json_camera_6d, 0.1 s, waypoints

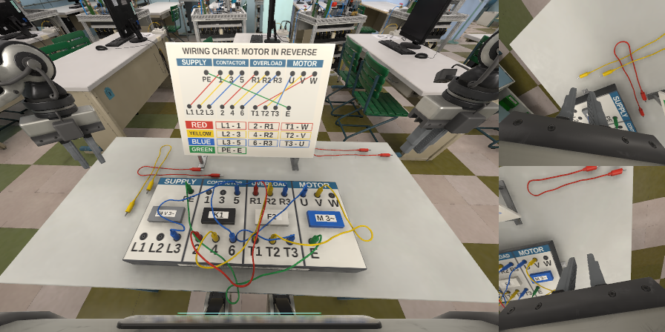R 400 -46 405, 0 64 76, 100 0 0, 21. L -391 -14 414, -1 79 62, 71 -43 56, 21. Base. Head 0 50. Camera 496, 0 -64 -77
{"right": {"position": [0.400, -0.046, 0.405], "rotation": [-0.002, -0.765, 0.644, 1.000, -0.002, 0.000], "gripper": 0.021}, "left": {"position": [-0.391, -0.014, 0.414], "rotation": [-0.706, -0.444, 0.551, 0.708, -0.429, 0.561], "gripper": 0.021}, "base": [0.000, 0.000, 0.000], "head": [0.000, 0.873]}

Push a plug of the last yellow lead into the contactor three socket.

{"right": {"position": [0.400, -0.046, 0.406], "rotation": [-0.002, -0.765, 0.644, 1.000, -0.002, 0.000], "gripper": 0.021}, "left": {"position": [-0.386, 0.000, 0.423], "rotation": [-0.920, -0.222, 0.322, 0.391, -0.489, 0.780], "gripper": 0.021}, "base": [-0.001, 0.000, 0.000], "head": [-0.003, 0.872]}
